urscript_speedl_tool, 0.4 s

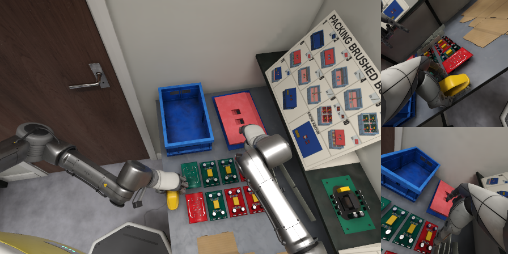R 201 781 349, 0 100 0, -8 0 100, 74, tips 9 -10 133, 16 112 134, 6 47 81, -11 44 71. L -68 917 217, 0 100 0, -99 0 -11, 49, tips 13 -18 134, 25 -83 135, 7 -83 135, -12 -84 131. Base. Camera 1766, 0 88 48, 100 0 0

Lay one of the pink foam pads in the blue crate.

speedl(in_tool([-0.032, 0.166, 0.093, -0.04, -0.12, -0.10]), a=5) # right
rq_move(123) # right
set_thumb([0.006, 0.033, 0.002]) # right
set_index([0.000, -0.045, 0.004]) # right
set_middle([0.000, 0.000, 0.000]) # right
set_ring([0.000, 0.000, 0.000]) # right
speedl(in_tool([-0.040, 0.049, -0.131, 0.01, 0.02, -0.13]), a=5) # left
rq_move(95) # left
set_thumb([-0.001, 0.023, 0.000]) # left
set_index([0.000, -0.023, 0.000]) # left
set_middle([0.000, -0.023, 0.000]) # left
set_ring([0.000, -0.023, 0.000]) # left
set_base([0.000, 0.000, 0.000])
